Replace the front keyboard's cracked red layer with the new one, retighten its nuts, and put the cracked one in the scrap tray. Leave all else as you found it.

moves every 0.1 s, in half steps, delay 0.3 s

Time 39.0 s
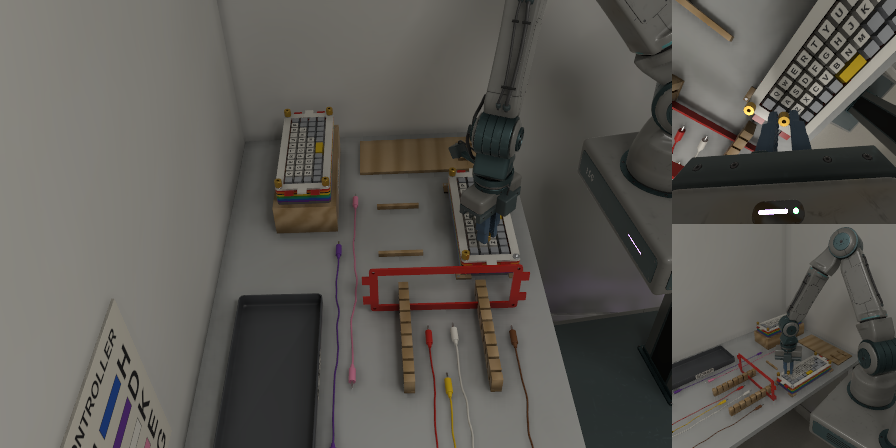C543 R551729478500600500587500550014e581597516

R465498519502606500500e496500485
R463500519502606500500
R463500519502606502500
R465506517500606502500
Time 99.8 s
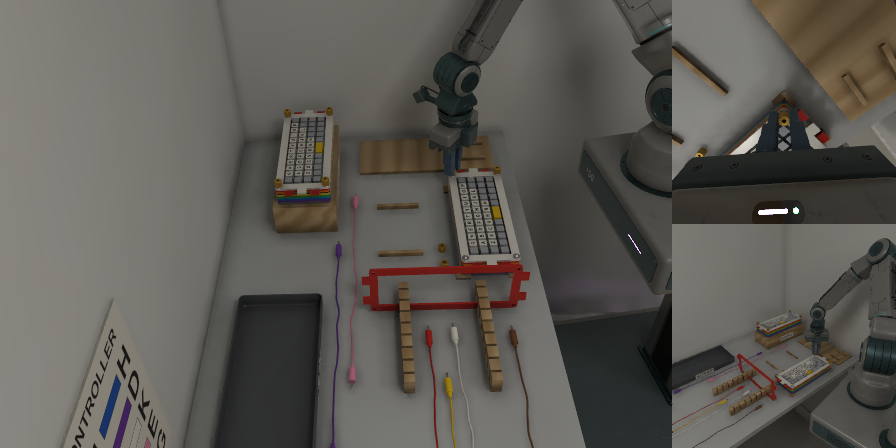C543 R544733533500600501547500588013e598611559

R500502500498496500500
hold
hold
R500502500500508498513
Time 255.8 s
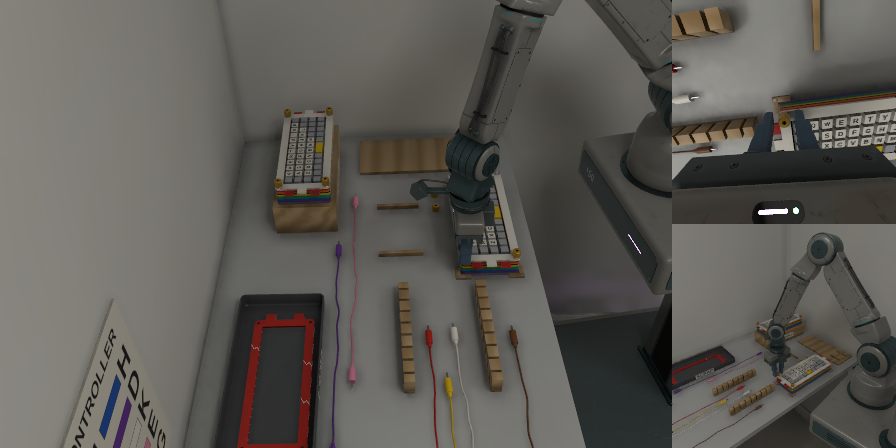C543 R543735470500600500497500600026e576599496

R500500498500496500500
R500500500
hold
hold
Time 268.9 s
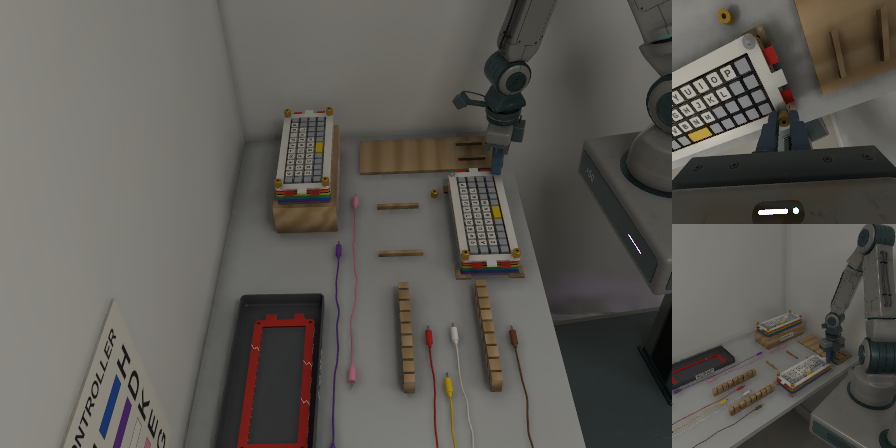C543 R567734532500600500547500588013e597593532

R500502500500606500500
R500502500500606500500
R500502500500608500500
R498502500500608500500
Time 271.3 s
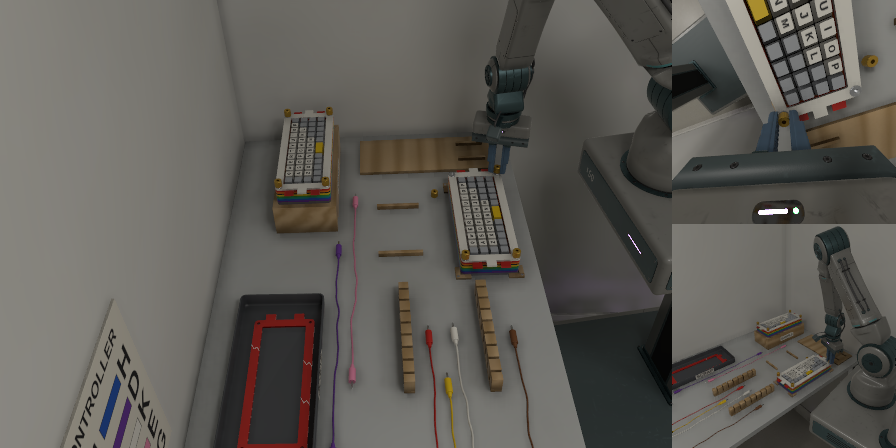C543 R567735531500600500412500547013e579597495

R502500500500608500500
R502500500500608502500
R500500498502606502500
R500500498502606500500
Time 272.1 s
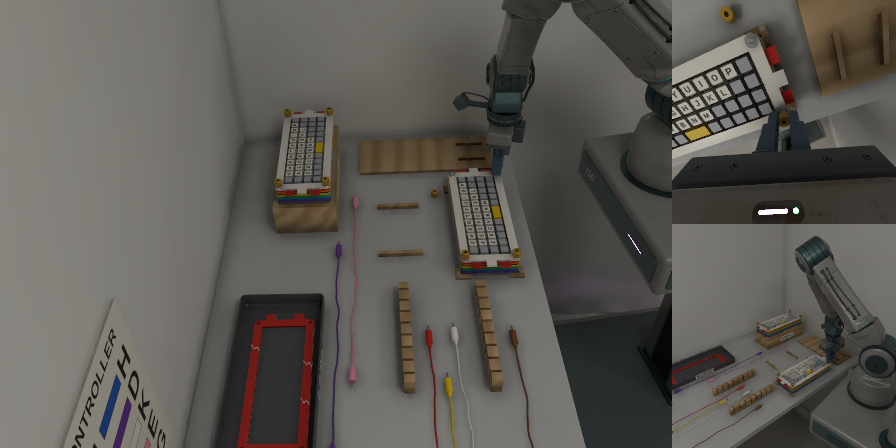C543 R568735532500600500547500588013e573604482

R500500498500500500500
R500500498500498500513e499504494
R500500498500494500500
R500500498500482500500
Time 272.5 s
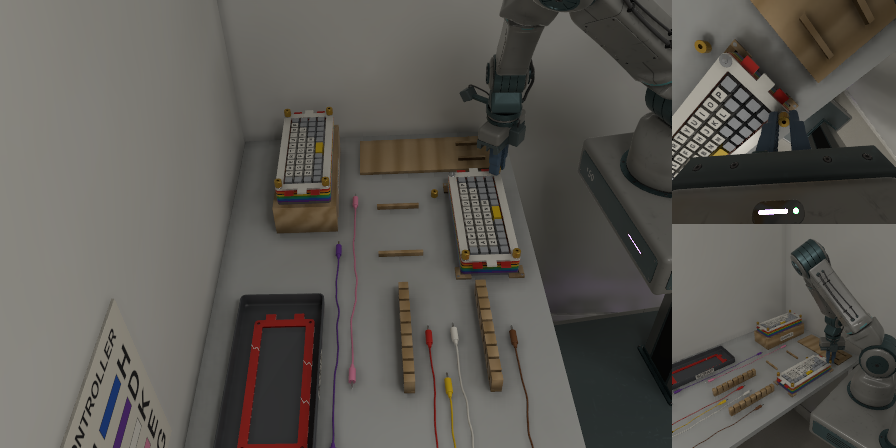C543 R568735532500600500563500578013e572605481

R500500498500448500500
R500500500500412498500
R500500502500396498500
R500500502500394500500
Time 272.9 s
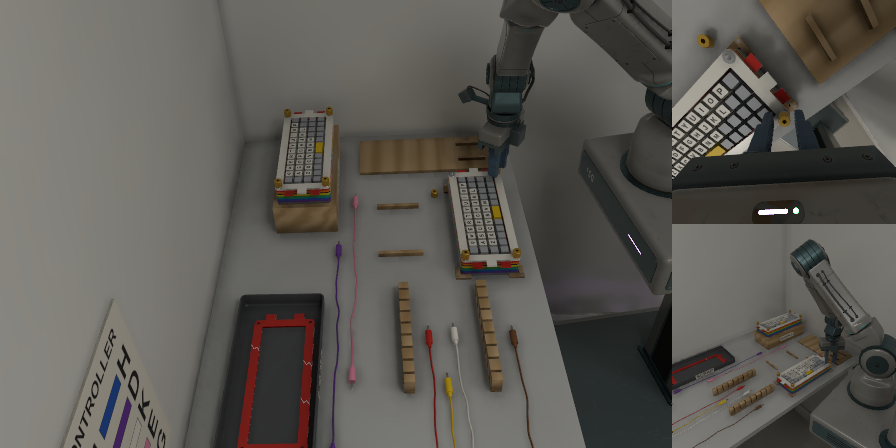C543 R568735531500600500555500584026e572605480

R502500500500394500500
R502500500500394498500e512486528
R500500500500394498500
R500500500498394498500
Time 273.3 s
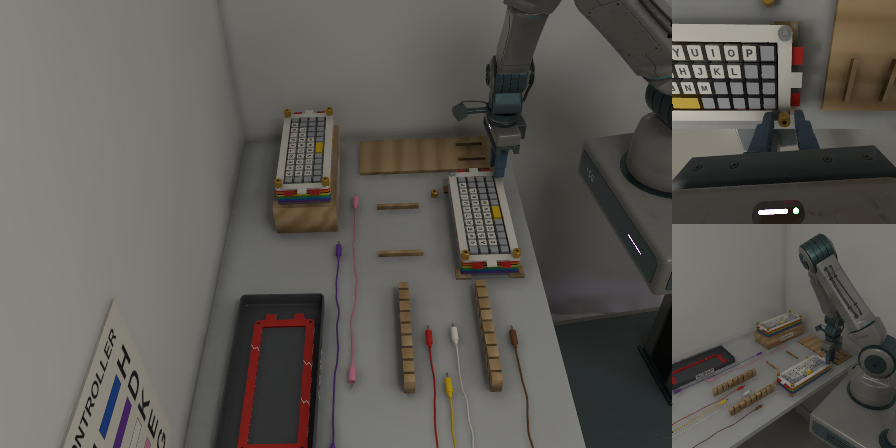C543 R568735531500600500473500596026e576600489

R500500502498394498500
R500500502500394500500
R500500500500394500500
R500500500500394498500
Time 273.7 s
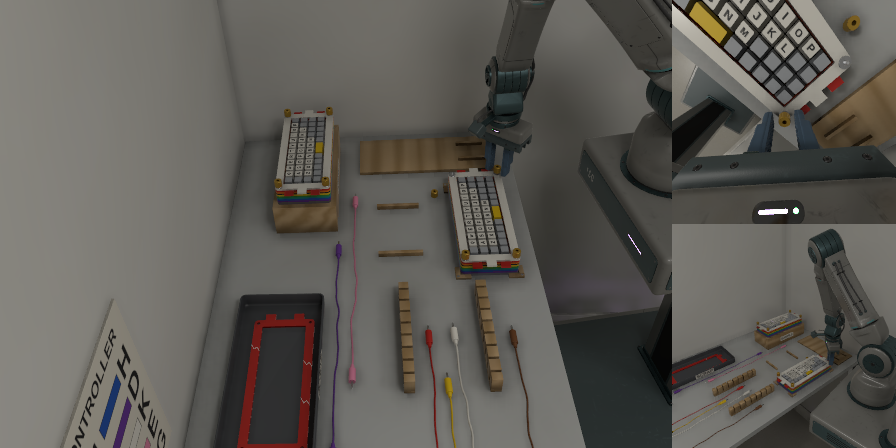C543 R568735532500600500412500548026e579597496

R498500500498394498500
R500500500498396498500
R502500500500396500500
R500500500500394500500
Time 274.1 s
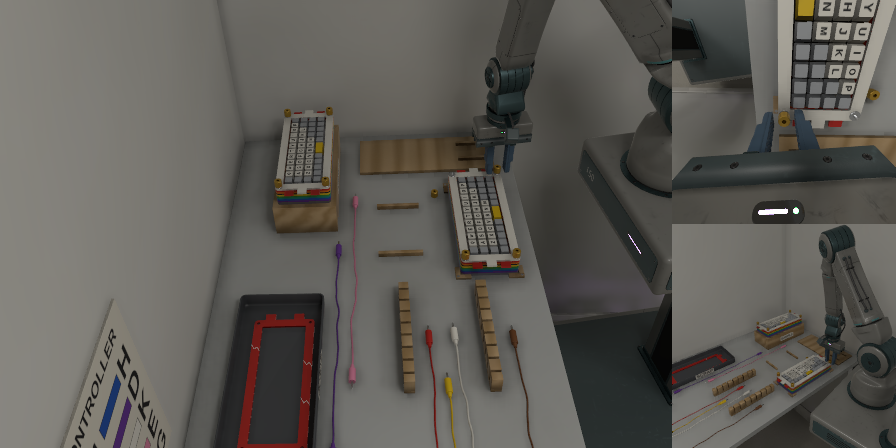C543 R567735532500600500402500481026e582595502

R500500500498394498500
R500500500498394498500
R500500500500396500500
R500498500500396500500
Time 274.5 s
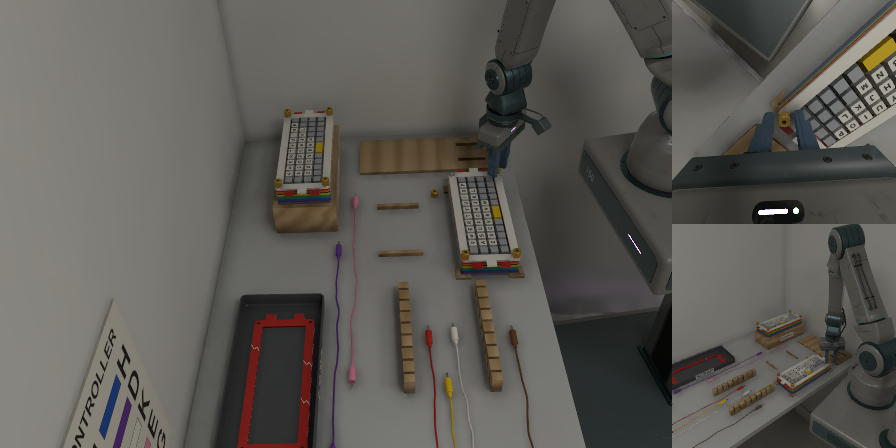C543 R567735532500600500444500417026e585593510

R500498500500396500500e509498518
R500500500500394500500
R500500500500394498500
R500500500498396498500
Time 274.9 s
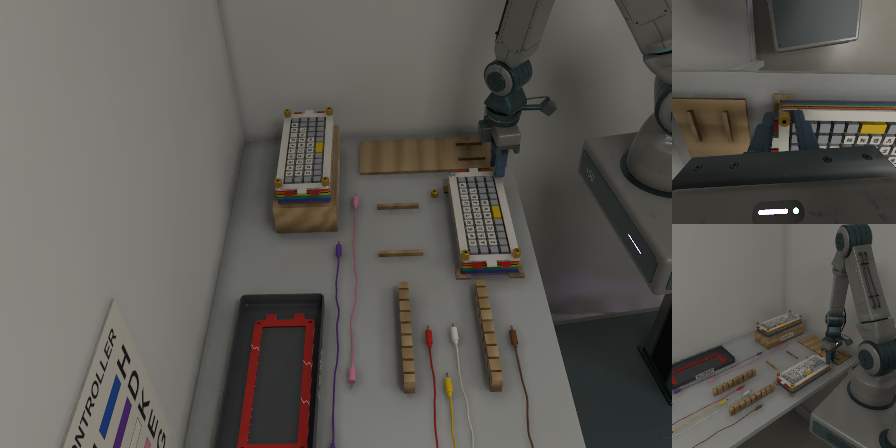C543 R567735532500600500528500404026e589592516

R500500500498396500500
R500500500500394500500
R500500500500394500500
R500500498500396500500
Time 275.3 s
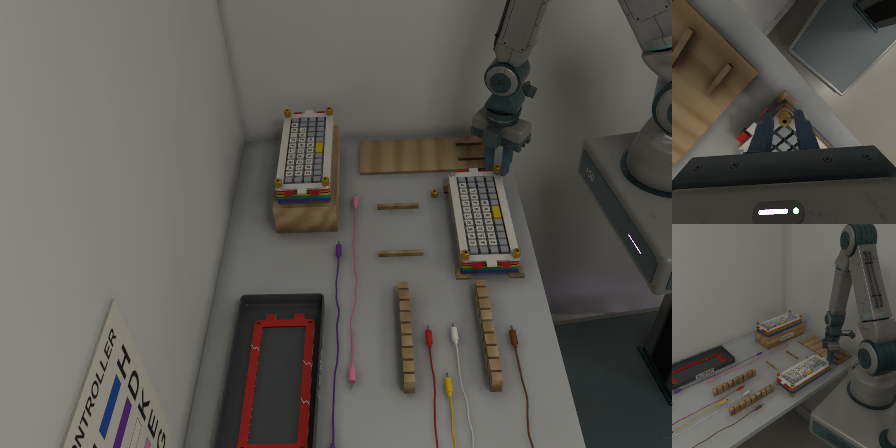C543 R567735532500600500588500452026e591592522

R500500500498396500500
R500500500498394500500
R500500502500394500500
R500500500500396500500e511502520
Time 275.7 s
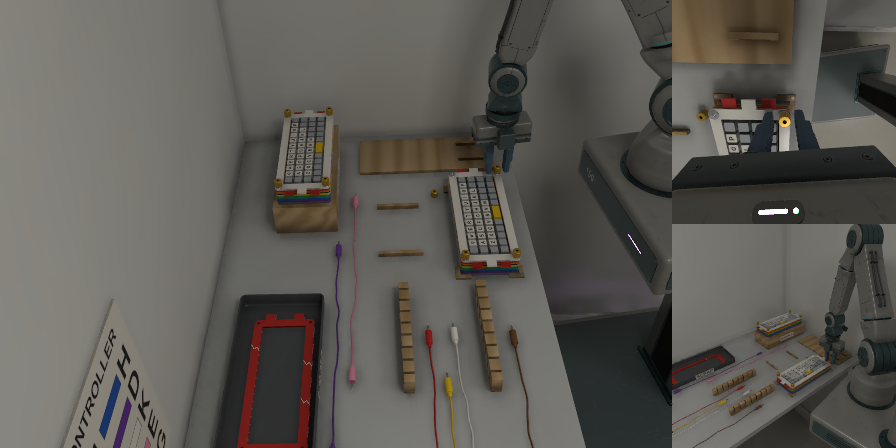C543 R567735532500600500596500528026e593592527

R500500498500396500500
R500500500500402500500
R502500500498438500500
R500500500498478500500
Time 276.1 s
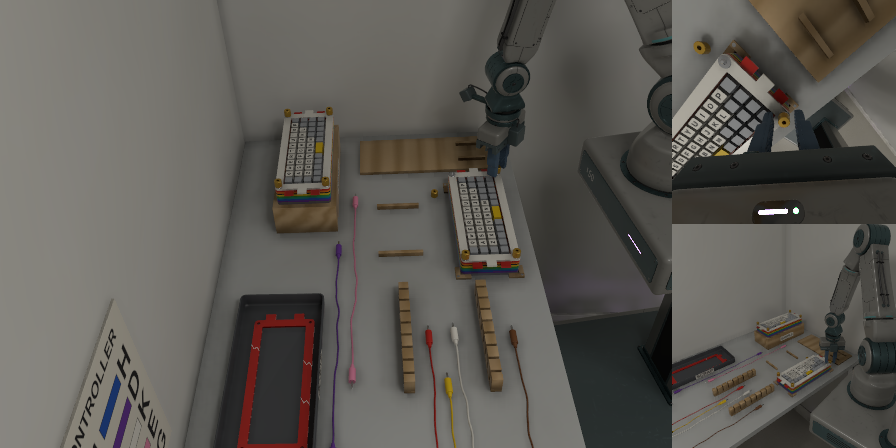C543 R567735532500600500548500588026e596593532

hold
hold
R500500500500502500474
hold
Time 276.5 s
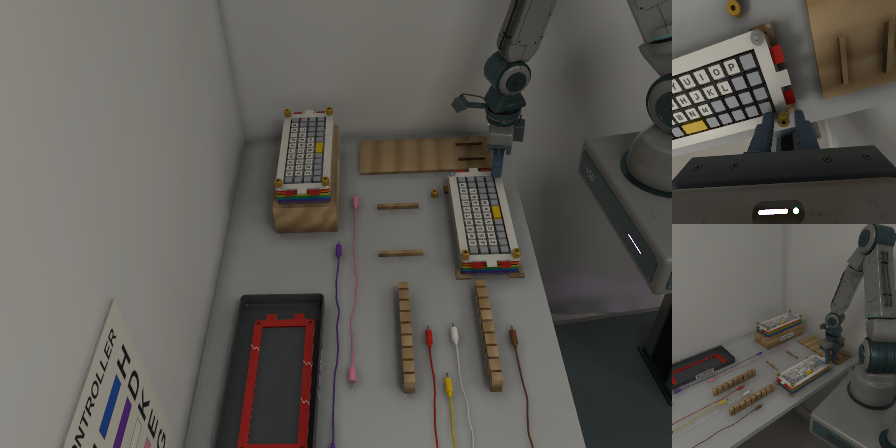C543 R567735532500600500522500598026e598594535

hold
hold
R500500500500504500500
R500500500500522500500
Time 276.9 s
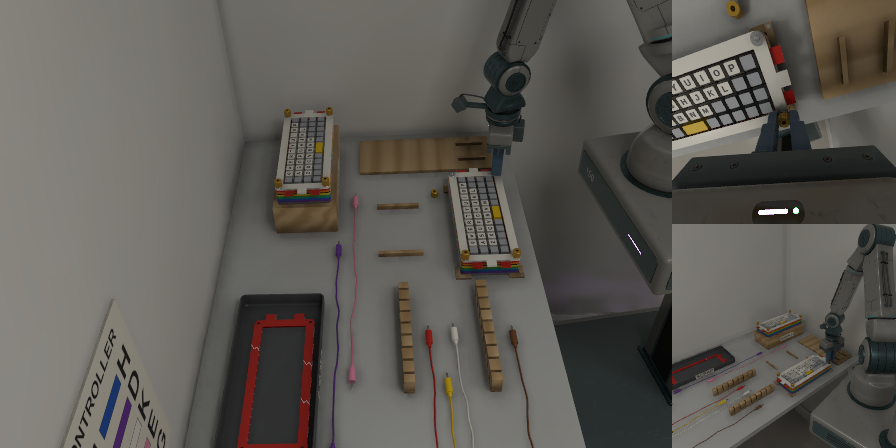C543 R567735532500600500522500597014e598594535

R500500500502548500500
R500500500502576500500
R500500500500598500500
R500500500500608500500
R500500500502610500500
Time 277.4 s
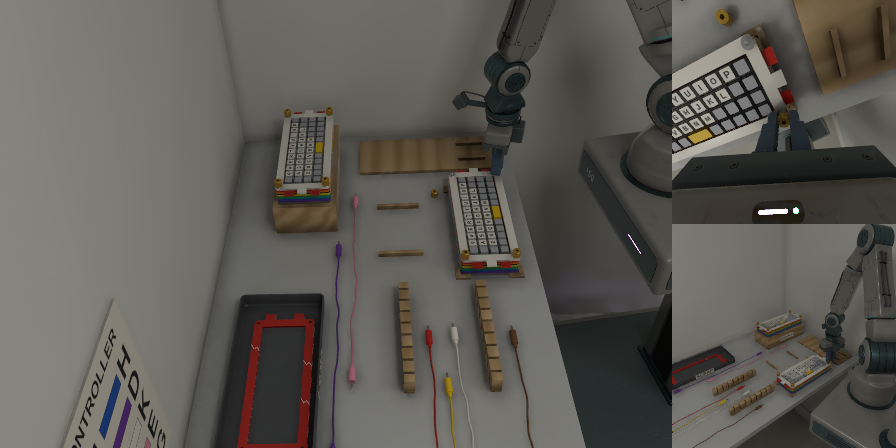C543 R567735532500600500539500592014e597593533

R500500500502610500500
R500500500502610500500
R500500500500608500500
R500500500500608500500
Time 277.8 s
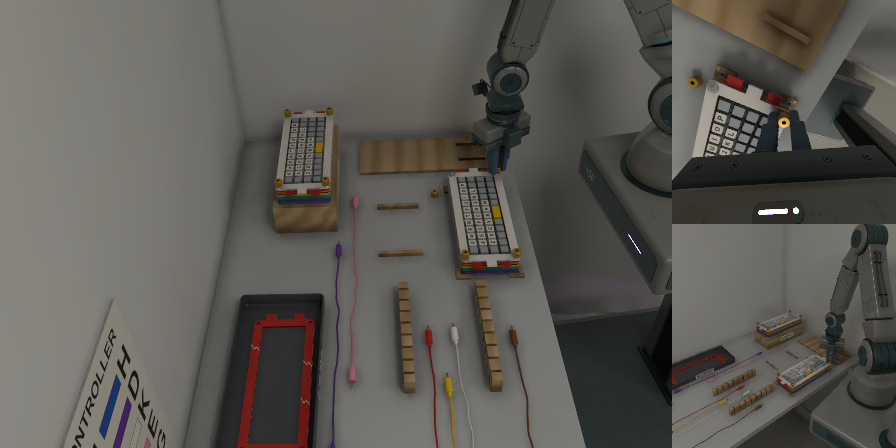C543 R567735532500600500592500539014e594592528

R498500500500610500500
R498500500502610500500
R498500500502608500500e483502467
R498500502502608500500
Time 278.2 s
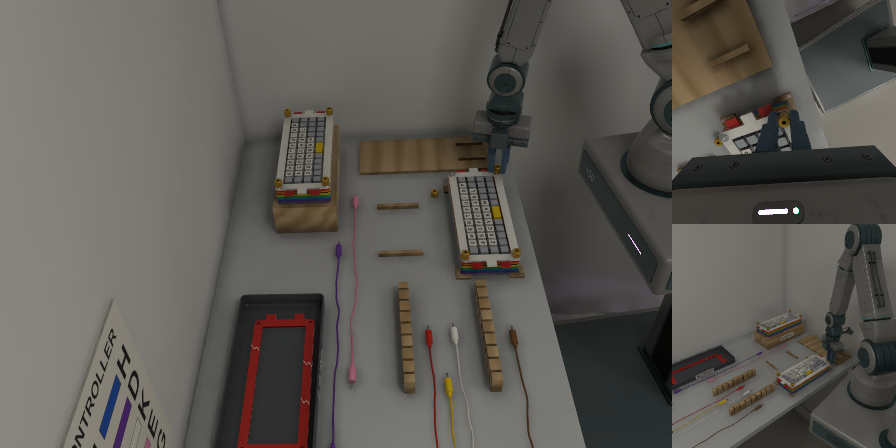C543 R568735532500600500592500460014e592592523

R498500502502610502500
R498500502502610502500
R498500502502610502500
R498500502502610500500
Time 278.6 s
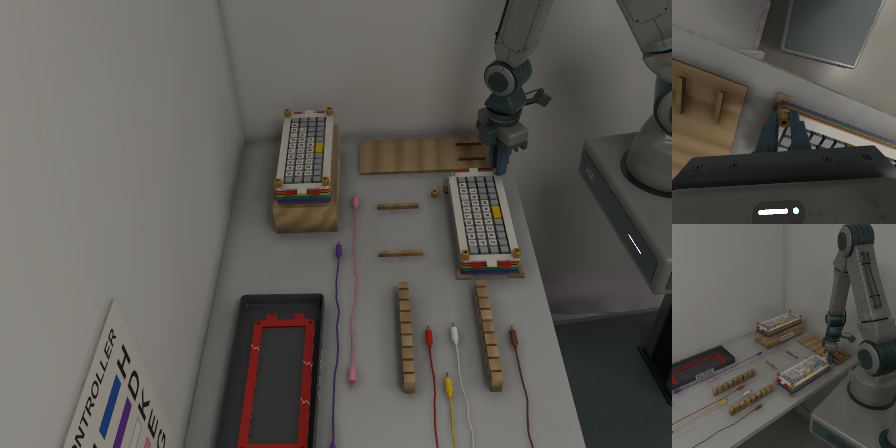C543 R568735532500600500534500406014e589592517

R498500502502608500500
R499500504502608502500
R499500504502610502500e481508463
R499500504502610500500
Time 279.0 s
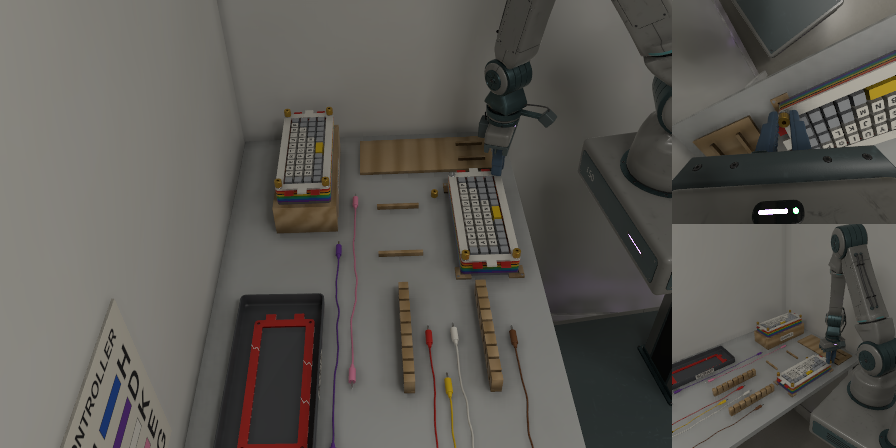C543 R568735532500600499454500411014e586593511

R499500504502610500500
R499500504502610500500
R501500504502610500500
R501500504502610500500
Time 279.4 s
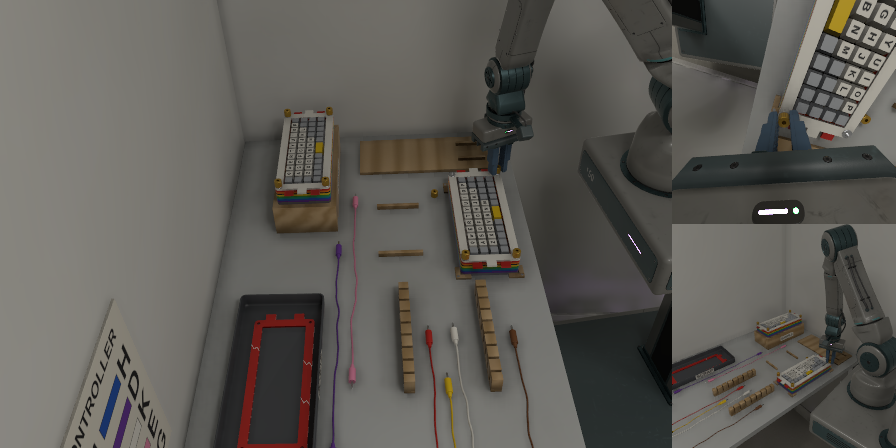C543 R568735531500600499402500482014e581595502

R501500504502608500500
R501500504502608500500
R501500504502610500500
R502500502502610500500
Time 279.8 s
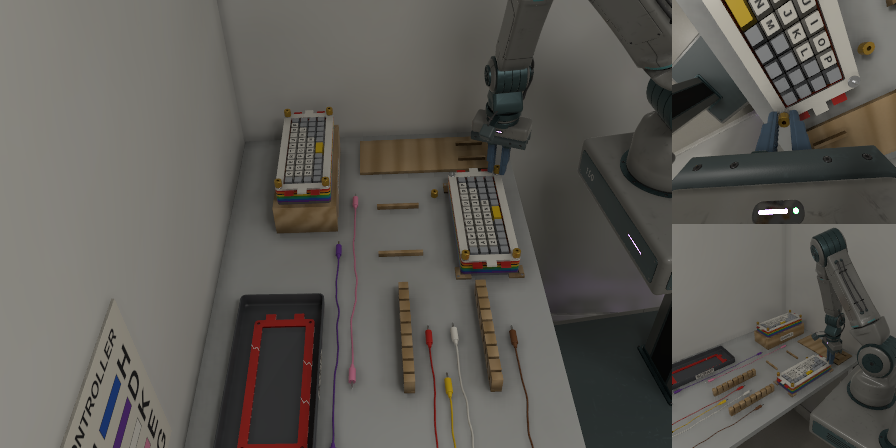C543 R567736531500600499420501559014e577598493

R502500502502610500500
R502500502502610500500
R502500500502610500500
R502500500502602500500
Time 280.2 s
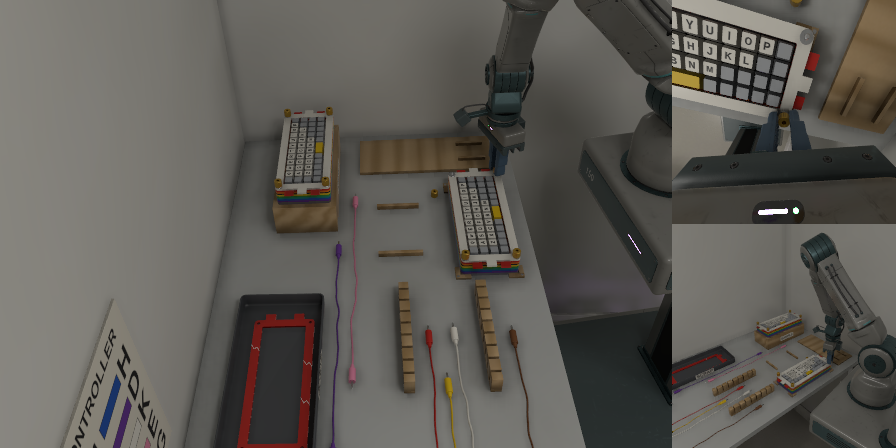C543 R567736531500600499488501599014e574602486

R502500500502564500500
hold
hold
hold
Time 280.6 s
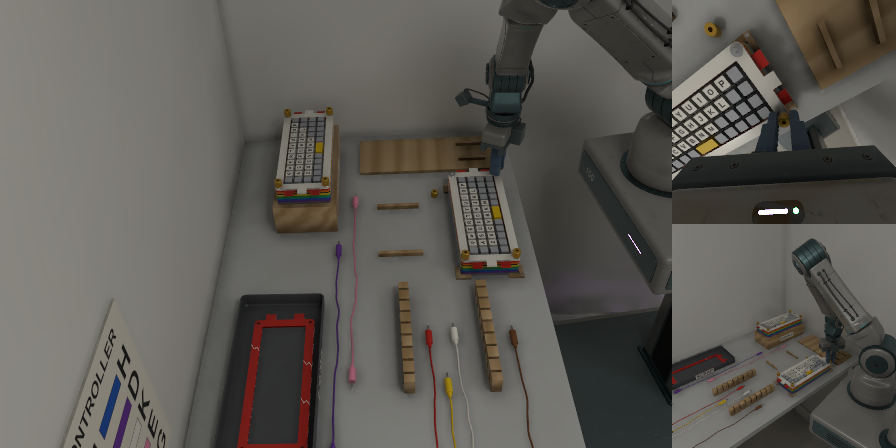C543 R568736532500600499559501580014e572605481

R502500500500494500512
R502500500500482500500
R500500500502448498500e505496505
R500500500502414498500
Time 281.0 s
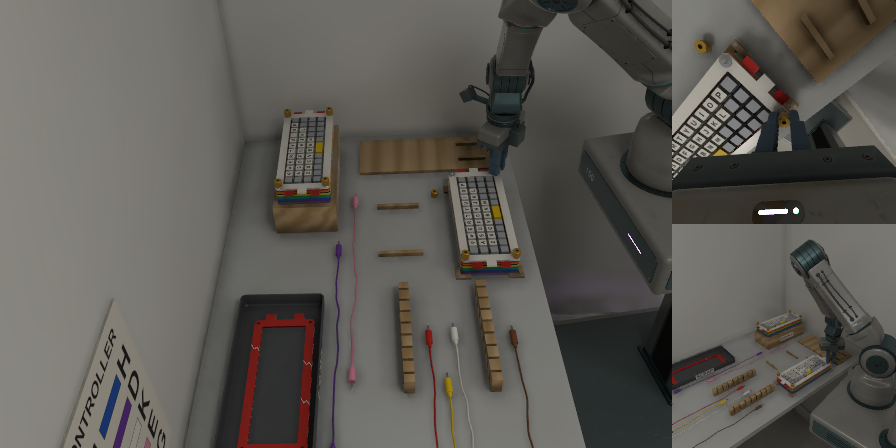C543 R568736532500600499562501578014e572605481

R500500500500398498500
R502498502498394498500
R500500500498394498500e514484530
R498500500500394500500
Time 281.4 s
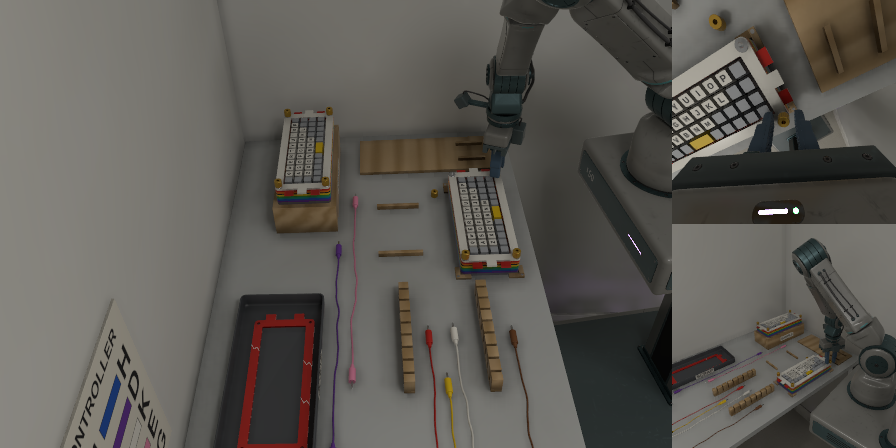C543 R568736531500600500521500598026e574603485

R500500500500394500500
R502500500500394498500
R500500500500394498500e511486532
R500500500498394498500
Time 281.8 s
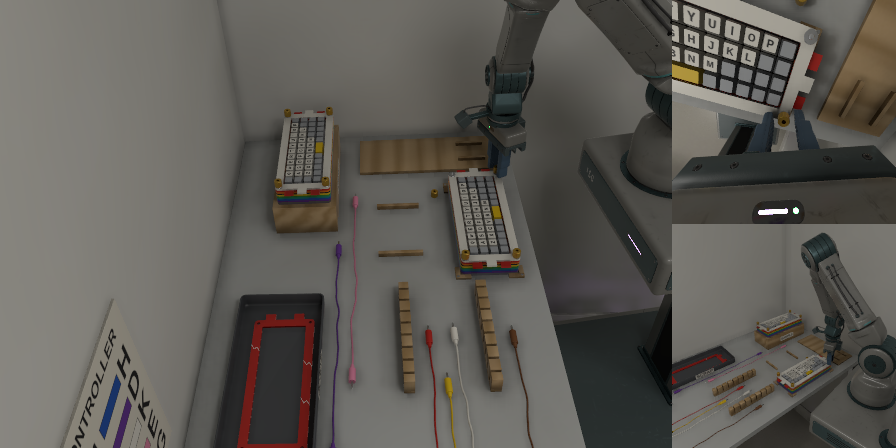C543 R567736532500600500446500584026e577599492

R500500502498394498500
R500500502498394500500
R500500500498394500500
R500500500500394500500
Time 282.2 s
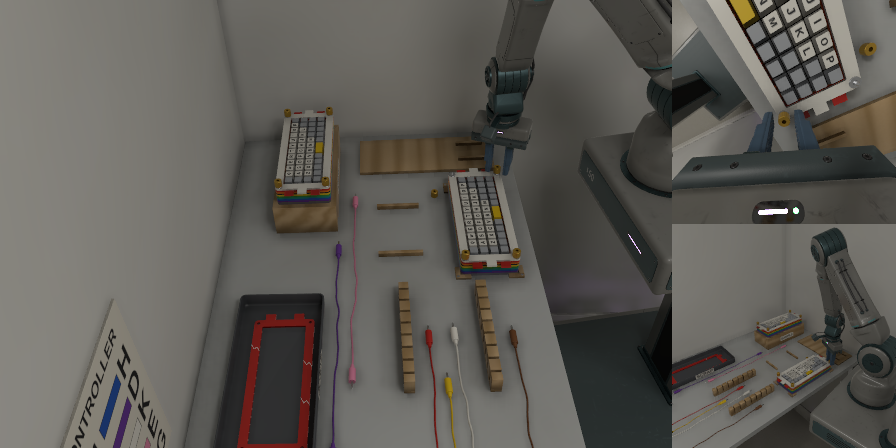C543 R568736532500600500402500521026e580596500

R500500500500396500500
R500500500500396498500
R500498500500394498500
R500500500500394498500
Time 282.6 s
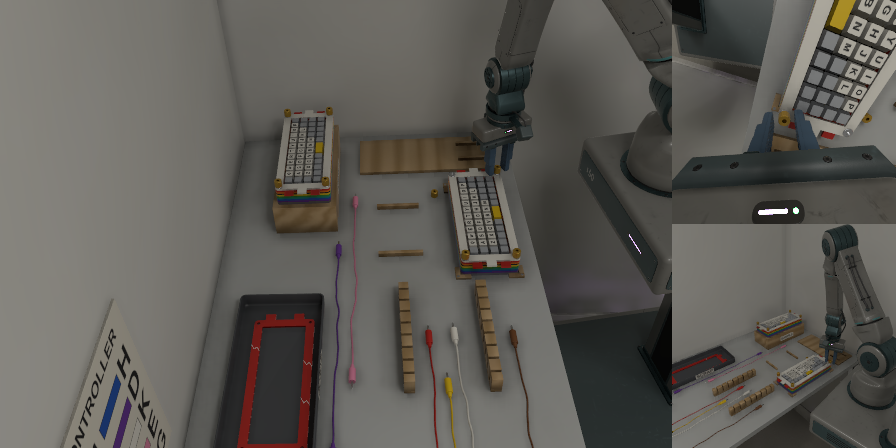C543 R567736532500600500416500445026e584594508

R500500500498396500500
R500500500498396500500
R500500500500394500500e510498516
R500500498500394498500
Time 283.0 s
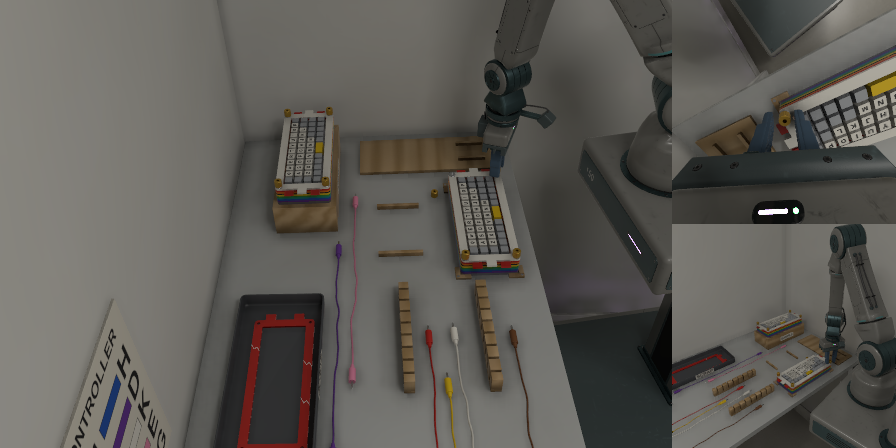C543 R567735532500600500470500405026e586593512

R500500498500396498500
R500498502500396500500
R500500500498394500500
R500500500498394500500
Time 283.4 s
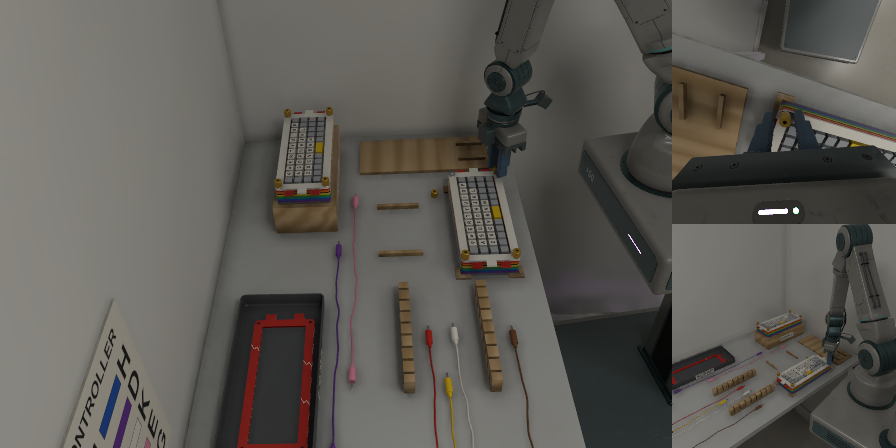C543 R567735532500600500555500416026e589592518

R500500500500396500500
R500500500500396500500
R500500498500396500500
R500500500500394500500
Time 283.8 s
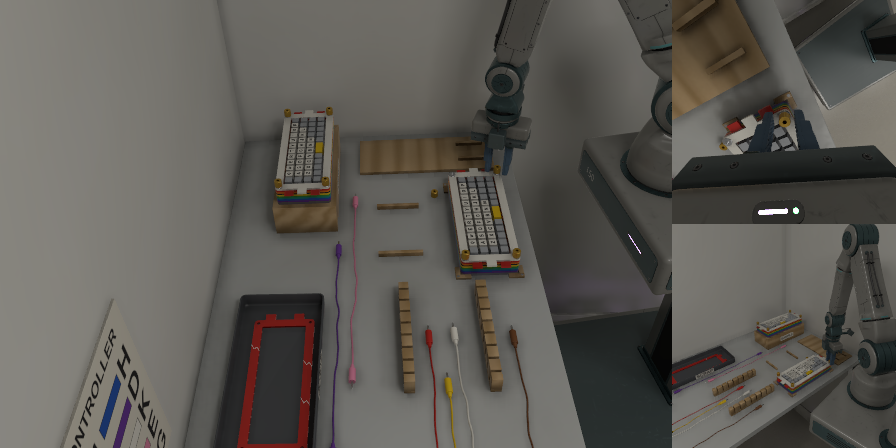C543 R567735532500600500598500480026e592592524

R500500500500394500500
R500500500498396500500
R500500500498396500500
R500500500500402500500e511504522
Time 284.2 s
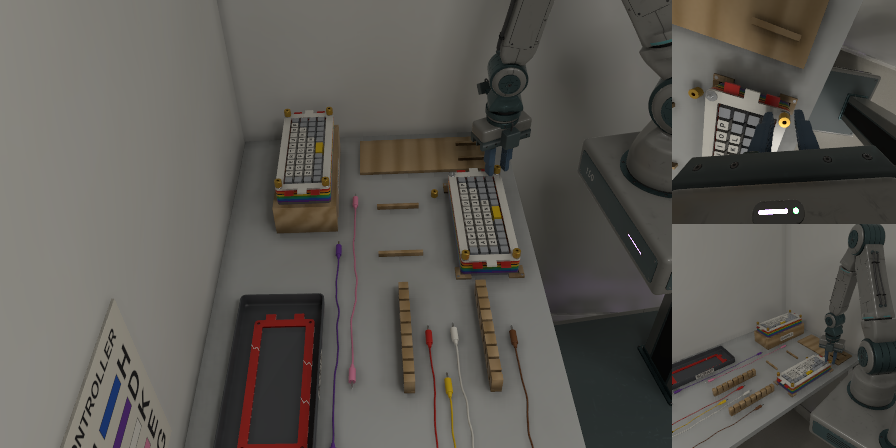C543 R567735532500600500588500547026e593593527

R500500498500438500500
R500500498500478500500
hold
hold
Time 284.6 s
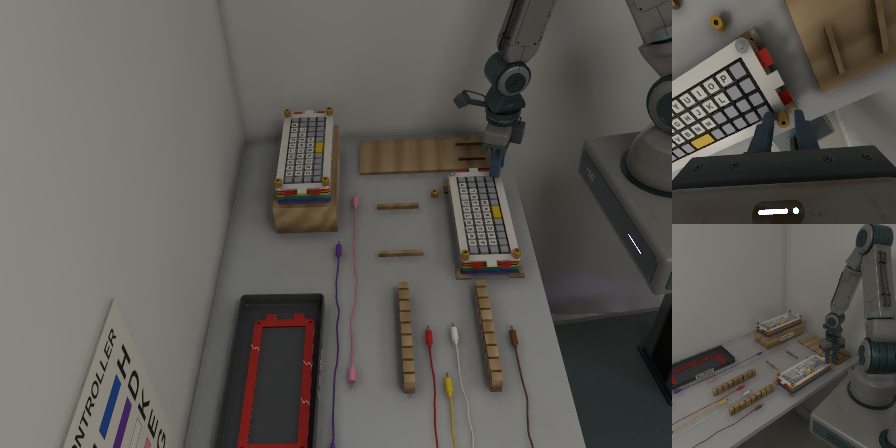C543 R567735532500600500526500597026e597594534

R500500500500502500474
hold
hold
hold
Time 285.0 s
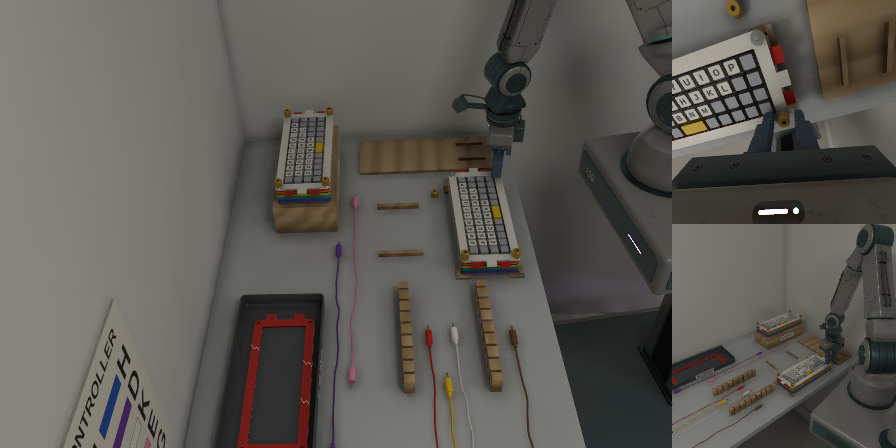C543 R567735532500600500522500598026e597594534

R500500500500504500500
R500500500500522500500
R500500500500548500500
R500500500500576500500
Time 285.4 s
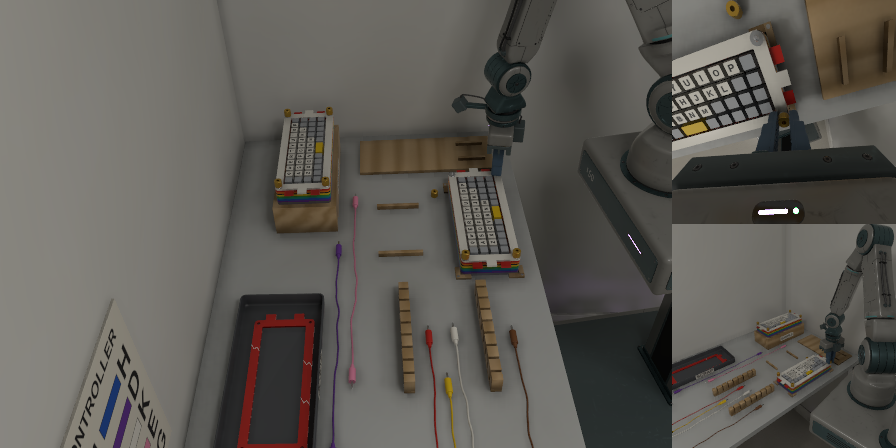C543 R567735532500600500523500597013e597593534

R500500500500598500500
R500500500500608500500
R500500500500610500500
R500500500502608500500
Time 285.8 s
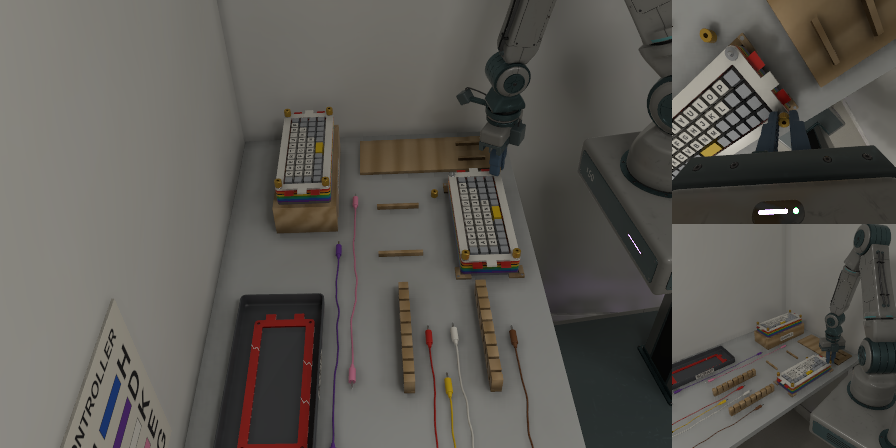C543 R567735532500600500569500573013e595593530

R500500500502608500500
R500500500500610500500
R500500500500610500500
R498500500500608500500
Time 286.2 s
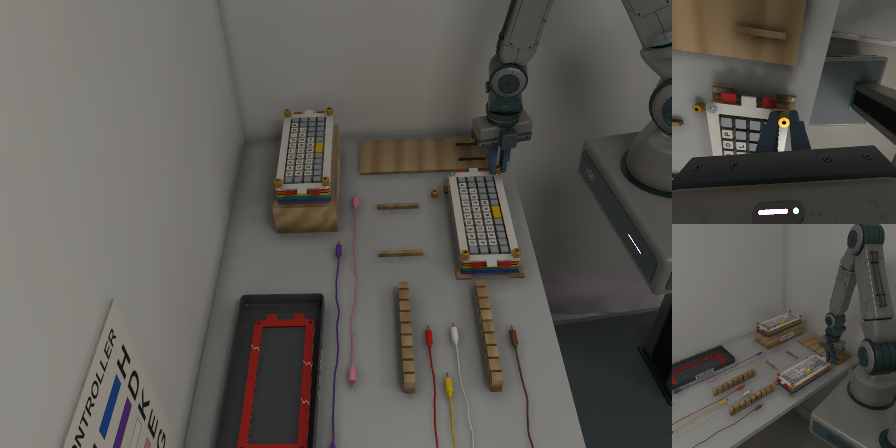C543 R567735532500600500600500500013e592592524

R498500502500608500500
R498500502500610500500e484502469
R498500502502610500500
R498500502502610500500
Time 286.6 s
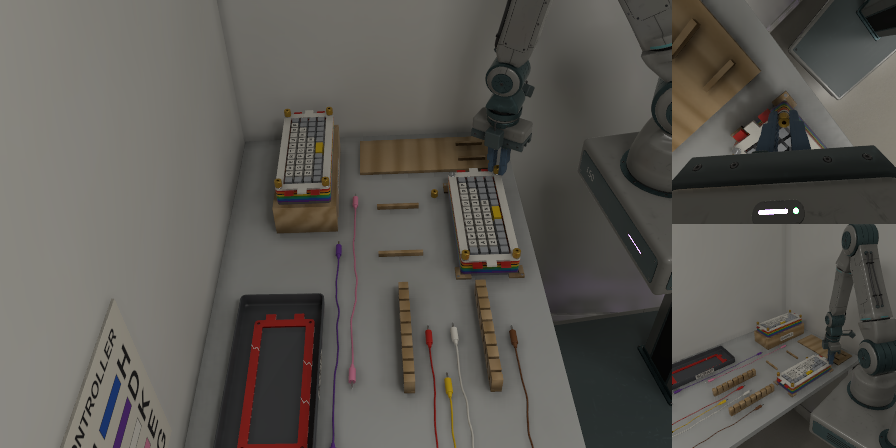C543 R568735532500600500568500427013e590592520

R498500502502608500500
R498500502502608502500
R498500502502610502500
R499500504502610502500
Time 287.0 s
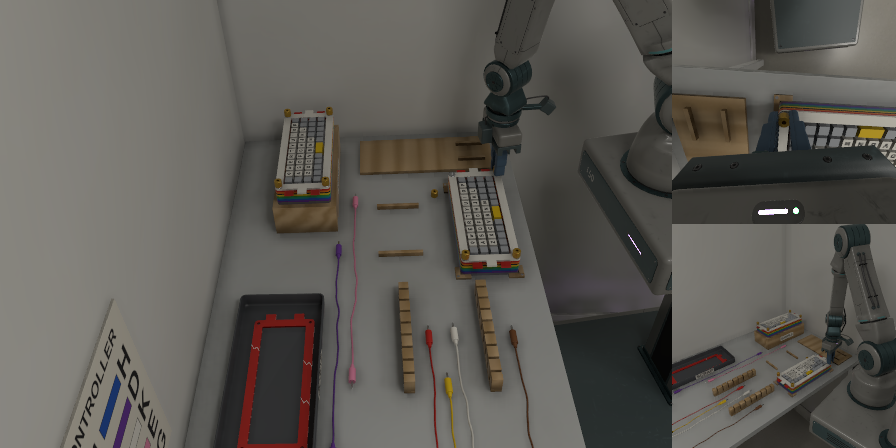C543 R568735532501600499494500400013e587593513

R499500504502608500500
R499500504502608500500
R499500504502610500500
R499500504502610500500
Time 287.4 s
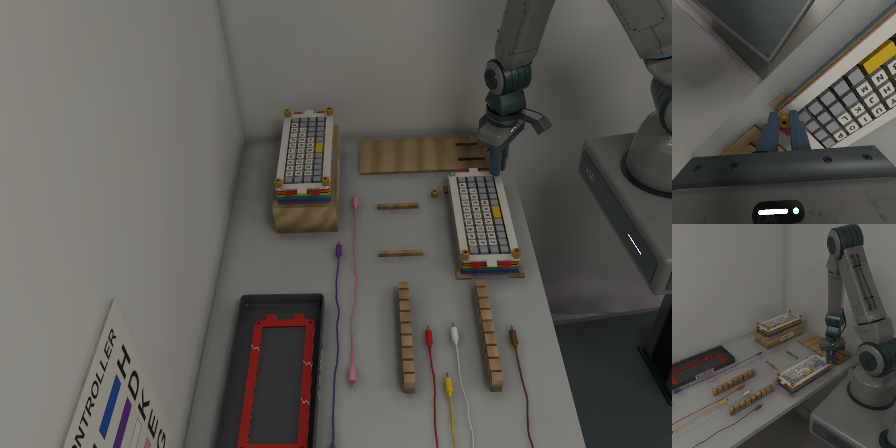C543 R568736531500600499423500436013e584594508

R499500504502610500500
R501500504502610500500
R501500504504610501500
R501500504504610501500
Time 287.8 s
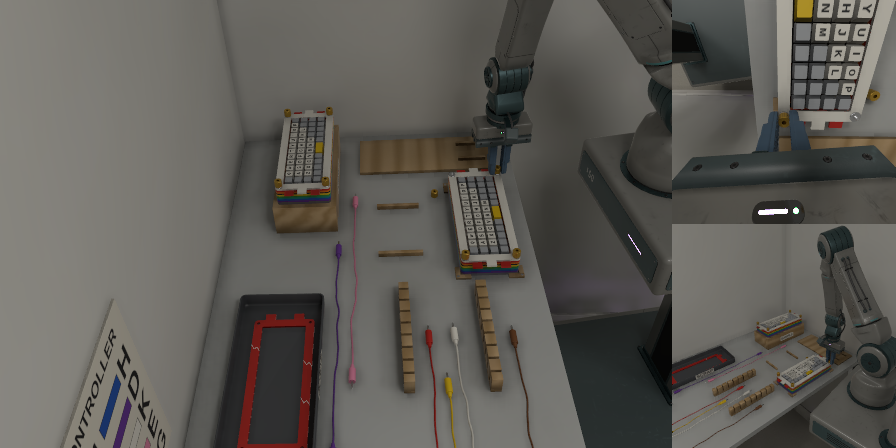C543 R567736531500600499401500512013e580596500

R501500504502608500500
R502500502502608500500e480520459
R502500502502610502500
R502500502502610502500
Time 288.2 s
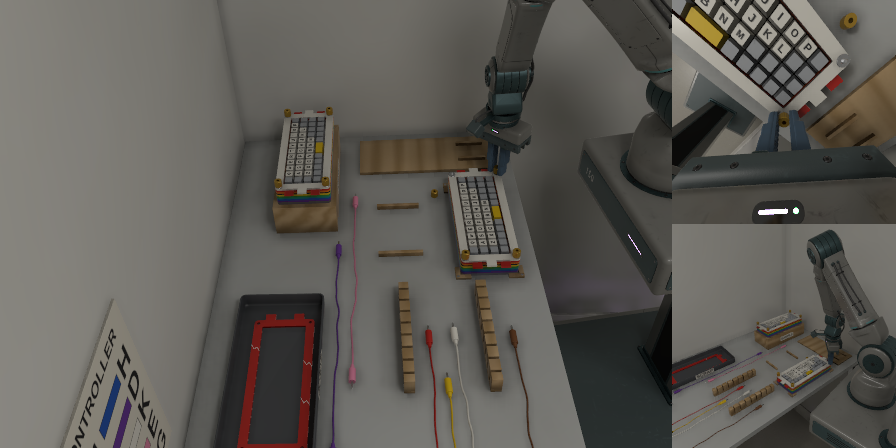C543 R567736531500600499441501581013e576599492

R502500502502610500500
R502500502502610500500e486524461
R502500502502602500500
R502500502502564500500
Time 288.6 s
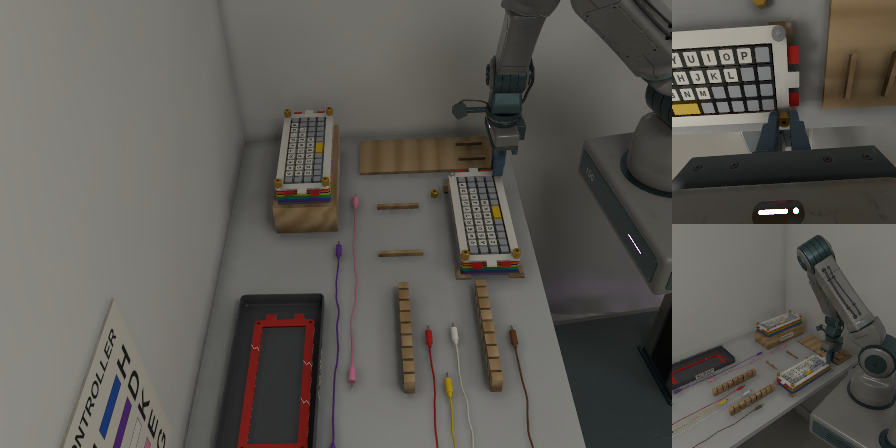C543 R567736532500600499519501598013e573603484

hold
hold
hold
R500500500500494500513
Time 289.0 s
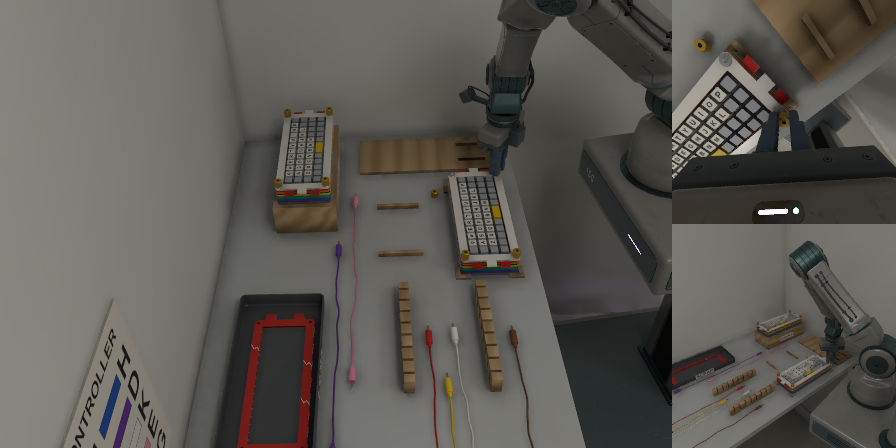C543 R568736532500600499563500578013e571606480

R500500500500482500500
R502500500502446500500
R502500500502412498500
R502498502500396498500
R500498502498394498500e512484528
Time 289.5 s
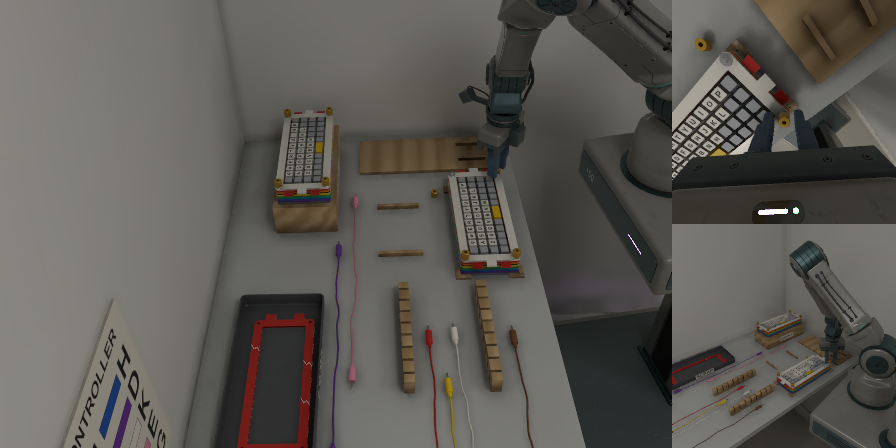C543 R567736532500600500555501584026e572605482

R500500500500394498500
R500500498500394500500
R500500500498394498500
R500500502498394498500
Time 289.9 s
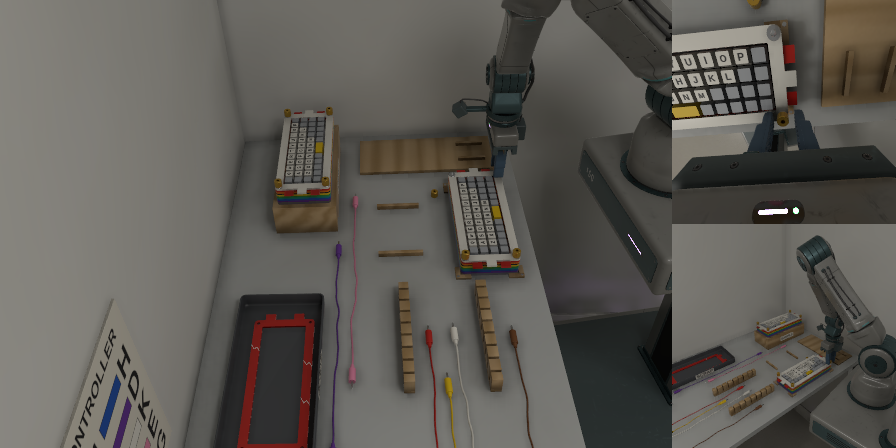C543 R568736532500600500482500598026e575601488

R500500500500394500500e513486532
R502500500500394500500
R500500500500394498500
R498500500498394498500
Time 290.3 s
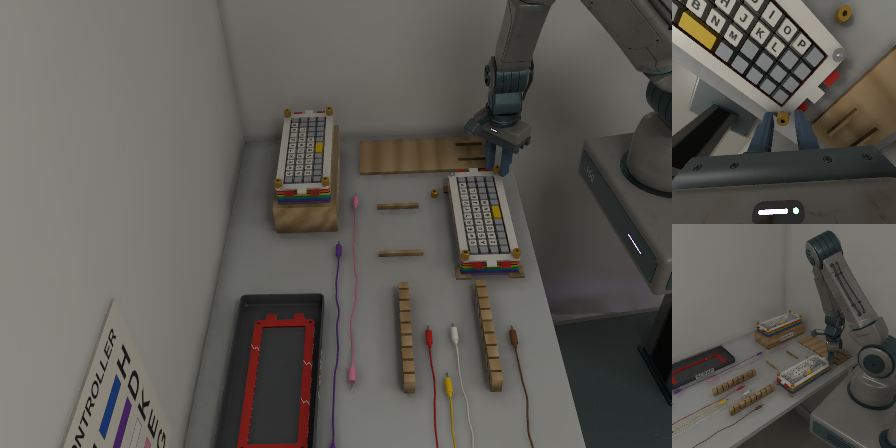C543 R567736532500600500418500557026e578598495

R500500500498394498500
R502500500500394500500
R500500500500394500500
R500500500498396498500
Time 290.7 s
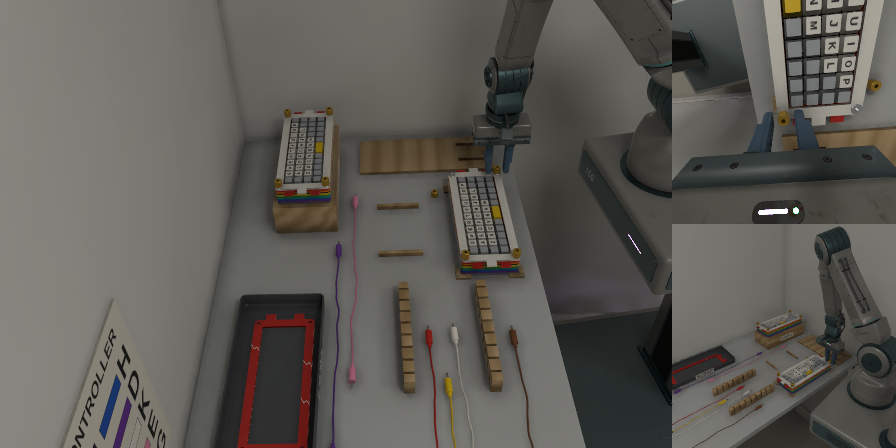C543 R567736532500600500402500482026e581595503

R498500500498396498500
R500500500500394500500
R502500500500394500500
R500500498500396500500
